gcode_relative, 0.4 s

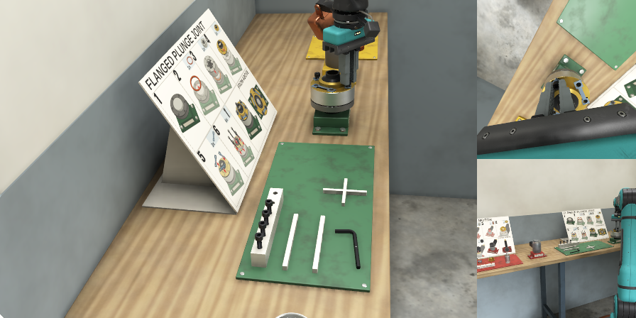R 576 -481 925, -1 0 -100, 75 66 0, 11. Camera 654 687 1427, 13 -85 -51, -99 -11 -8

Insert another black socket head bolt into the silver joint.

G91 G1 X0.2 Y0.2 Z0.0 A0.1 B0.2 C0.0 S21.5
